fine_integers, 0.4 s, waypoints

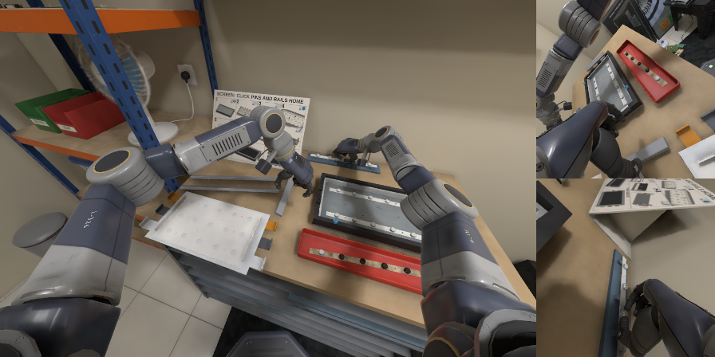R 770 -369 17, 34 -20 -92, 67 74 8, 3, tips 18 33 106, 19 58 107, 6 44 68, -9 40 61, -21 39 55. L 499 -91 108, 19 12 -98, 29 94 17, 47, tips 15 -4 123, 15 -90 124, 6 -44 74, -10 -40 66, -21 -39 59. Base. Camera 118 -4 514, 73 -2 -68, -3 -100 0
76963,-36906,1741,10019,25493,-907,258,1763,3333,10629,1880,5830,10737,647,4352,6805,-944,3996,6072,-2097,3903,5498,49897,-9111,10823,4618,29291,2198,4747,1524,-418,12289,1514,-8957,12374,644,-4372,7431,-1016,-3978,6633,-2130,-3902,5933,0,0,0

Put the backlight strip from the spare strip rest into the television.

76989,-36945,2132,10017,25496,-913,0,1801,3619,10485,1936,5459,10602,647,4456,6508,-1041,4091,5782,-2096,4003,5326,49916,-9124,10811,4618,29294,2196,4741,1531,-489,12290,1519,-8953,12378,644,-4374,7442,-1022,-3989,6628,-2099,-3892,5938,-5,-1,-4
